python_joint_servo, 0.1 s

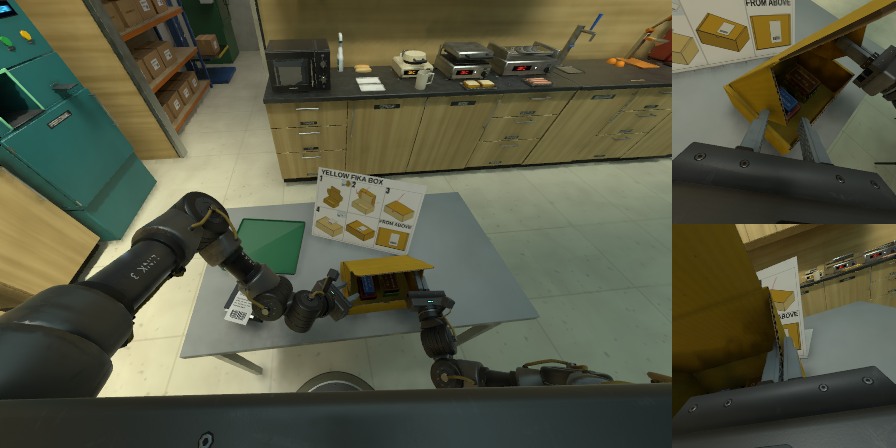R joints 10 36 -83 89 76 -8 -139, 471 -278 136, 100 2 -1, 2 -100 -6, 2. L joints 72 5 -145 109 28 -55 -94, 412 -49 137, 50 -59 -64, -77 -64 -1, 41. Torso joints 921. Base. Camera 127 0 812, 64 -1 -77, -2 -100 0
right.servo_j([0.178, 0.625, -1.457, 1.550, 1.327, -0.134, -2.429])
right.gripper.move(0.002)
left.servo_j([1.253, 0.094, -2.525, 1.896, 0.486, -0.963, -1.638])
left.gripper.move(0.041)
torso.move(0.921)
base.move(0.000, 0.000, 0.000)

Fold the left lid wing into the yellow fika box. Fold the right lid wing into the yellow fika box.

right.servo_j([0.178, 0.620, -1.457, 1.544, 1.326, -0.131, -2.438])
right.gripper.move(0.000)
left.servo_j([1.230, 0.214, -2.441, 2.043, 0.521, -0.997, -1.822])
